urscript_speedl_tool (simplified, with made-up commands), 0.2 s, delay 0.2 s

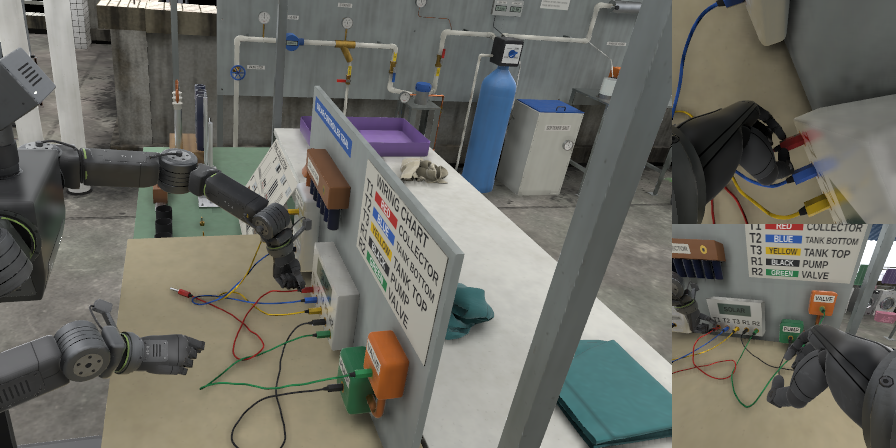R -209 690 786, 13 74 66, 98 -20 5, 15, tips 14 20 91, 14 59 91, 6 36 62, -8 34 55, -18 33 50. L -2 801 1174, 58 63 -51, 20 -72 -66, 5, tips 10 -27 89, 15 -52 93, 6 -38 52, -8 -36 47, -18 -35 43. Base. Camera 879, 4 46 89, 100 -10 0

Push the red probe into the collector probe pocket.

right: speedl(in_tool([0.057, 0.020, 0.122, 0.27, -0.11, -0.21]), a=5)
right: rq_move(208)
right: set_thumb([0.000, 0.000, 0.000])
right: set_index([0.000, 0.000, 0.000])
right: set_middle([0.000, 0.000, 0.000])
right: set_ring([0.000, 0.000, 0.000])
right: set_little([0.000, 0.000, 0.000])
left: speedl(in_tool([-0.151, -0.016, -0.210, -0.41, -0.16, 0.33]), a=5)
left: rq_move(210)
left: set_thumb([0.006, -0.001, -0.001])
left: set_index([-0.001, 0.006, -0.001])
left: set_middle([0.000, 0.002, 0.015])
left: set_ring([0.000, -0.004, 0.011])
left: set_little([-0.003, 0.007, 0.016])
set_base([0.000, 0.000, 0.00])
